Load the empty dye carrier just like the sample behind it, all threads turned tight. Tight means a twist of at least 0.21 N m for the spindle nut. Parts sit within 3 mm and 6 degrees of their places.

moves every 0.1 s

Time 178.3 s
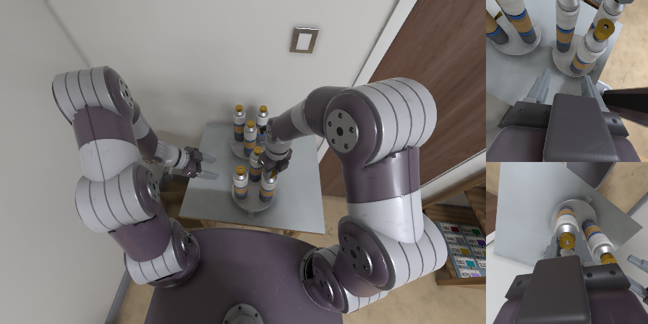C557 R525656337499600499414499449031e539547293 L476664347569571515522500402062e441558317

hold
hold
R500500499501477499513
R500500499500453499500
R500500499500443500500
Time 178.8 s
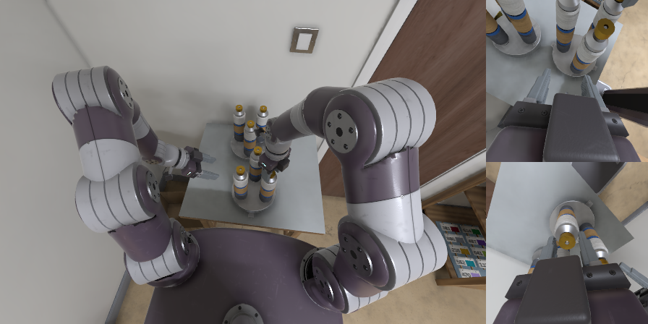C557 R525656336500600500426500433044e539547293 L476664347569571515522500402062e441558317

R501499499500443500500
R501499498500443500500
R501499498500443500500
R501499499500443500500
R501499500499444500500
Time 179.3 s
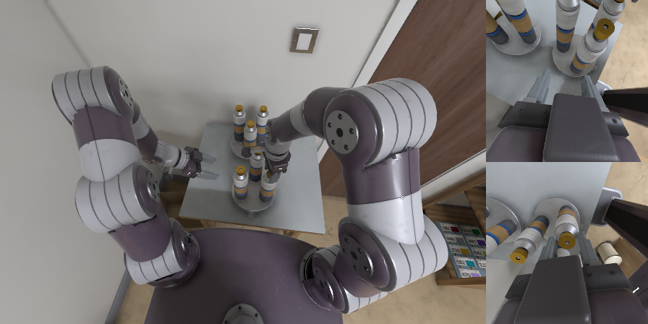C557 R525656336500600500532500405044e539547292 L476664347569571515522500402062e441558317

R501499499499444500500
R501499499500444500500
R500499499500443500500
R500500498499443500500
R501500499499443500500
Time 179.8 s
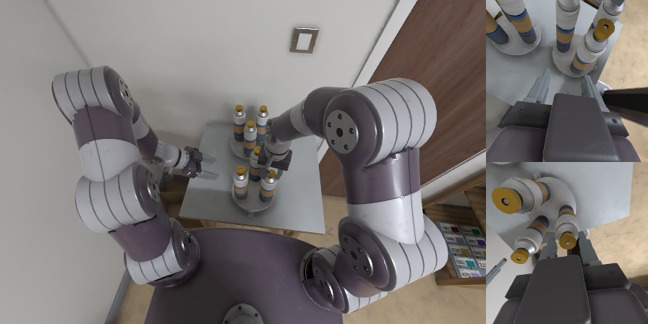C557 R525656336500600500598500480044e539547292 L476664347569571515522500402062e441558317

R501499499500444500500
R501499499500444500500
R500499498500444500500
R500499499499443500500
R501499499499443500500
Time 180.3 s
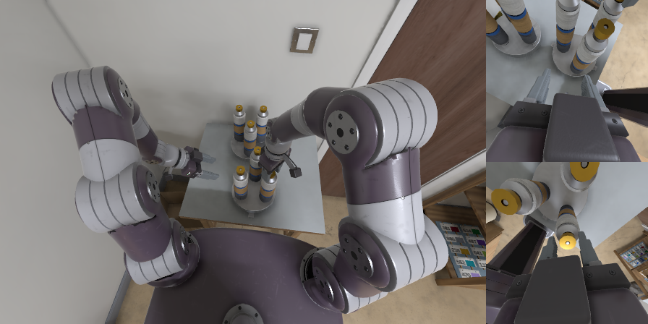C557 R525656336500600500567500574044e539547292 L476664347569571515522500402062e441558317

R501500499500443500500
R501500499500444500500
R500499499500444500500
R500499499500443500500
R501499499500443500500
